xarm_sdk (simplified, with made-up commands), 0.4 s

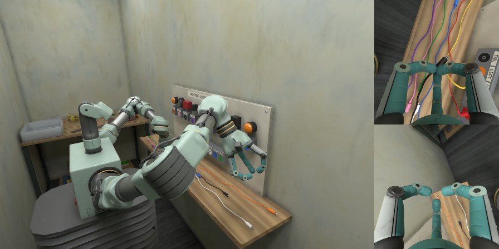R 444 -475 283, 30 -51 -81, -41 70 -59, 23, tips 0 -19 133, 17 9 133, -17 9 132. L 462 269 91, 33 51 -80, 43 67 60, 2, tips 0 8 130, 10 -3 132, -8 -3 132. Base. Camera 2 -878 640, 44 84 -31, 88 -48 -4
right.set_servo_cartesian([443.8, -474.8, 283.4, -144.1, 0.0, -149.6])
right.set_gripper_position(135)
right.move_thumb(0.0, -19.3, 132.7)
right.move_index(16.9, 9.4, 132.7)
right.move_middle(-16.7, 9.4, 132.4)
left.set_servo_cartesian([461.6, 269.5, 90.6, 142.9, 0.2, 147.3])
left.set_gripper_position(11)
left.move_thumb(0.0, 8.2, 129.7)
left.move_index(9.7, -3.3, 131.9)
left.move_middle(-7.8, -3.0, 132.2)
base.move(0.0, 0.0, 0.0)

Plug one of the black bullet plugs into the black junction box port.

right.set_servo_cartesian([443.7, -474.8, 283.5, -144.0, -0.1, -149.6])
right.set_gripper_position(137)
right.move_thumb(0.0, -19.5, 132.3)
right.move_index(16.9, 10.2, 132.8)
right.move_middle(-16.6, 9.2, 132.4)
left.set_servo_cartesian([475.5, 285.8, 131.8, 141.9, 0.0, 129.2])
left.set_gripper_position(0)
left.move_thumb(0.0, 6.7, 129.0)
left.move_index(1.9, -1.4, 127.6)
left.move_middle(0.0, -0.3, 126.8)
